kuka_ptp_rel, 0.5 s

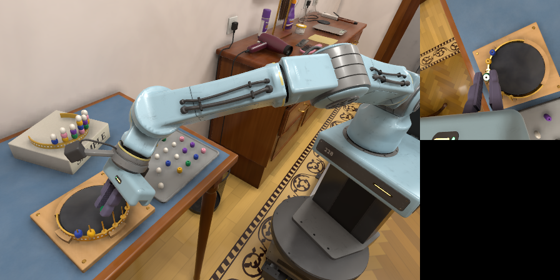R joints -6 70 -42 50 -94 -51 -39, 860 -93 875, 60 9 -79, 14 -99 0, 12. Torso joints 476. Camera 905 257 1289, -49 -62 -61, -83 55 10

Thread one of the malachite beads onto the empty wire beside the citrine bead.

PTP_REL {A1 0.11, A2 1.56, A3 -0.35, A4 -2.76, A5 -0.57, A6 -0.17, A7 2.28}
GRIP(7.7)
